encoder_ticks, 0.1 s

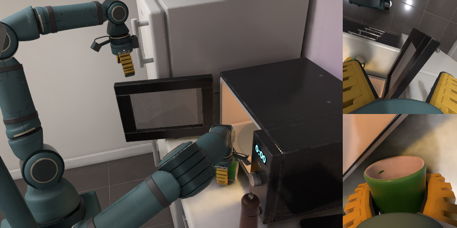R joints -9 65 25 76 -50 48 -86, 630 104 26, 15 16 -98, -62 -76 -22, 64. L joints 14 -7 3 98 -19 85 -10, 388 371 376, 0 0 -100, 0 100 0, 87. Torso joints 135. Camera 252 -584 803, 23 80 -55, 94 -34 -9
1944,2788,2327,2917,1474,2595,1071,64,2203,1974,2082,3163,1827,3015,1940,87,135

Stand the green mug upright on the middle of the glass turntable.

1913,2760,2301,2947,1443,2583,1108,55,2203,1973,2081,3163,1827,3015,1939,87,135
